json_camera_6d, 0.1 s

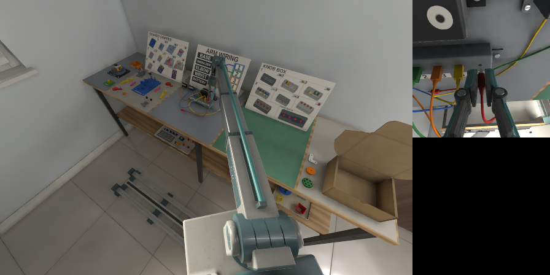R 29 -278 1089, -21 85 49, 85 41 -35, 10. Base. Camera 1561, 0 -61 -79
{"arm": {"position": [0.029, -0.278, 1.089], "rotation": [0.493, -0.338, 0.802, 0.845, 0.405, -0.349], "gripper": 0.010}, "base": [0.000, 0.000, 0.000]}

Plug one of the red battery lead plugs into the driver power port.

{"arm": {"position": [0.029, -0.275, 1.094], "rotation": [0.490, -0.333, 0.805, 0.845, 0.407, -0.346], "gripper": 0.000}, "base": [0.000, 0.000, 0.000]}
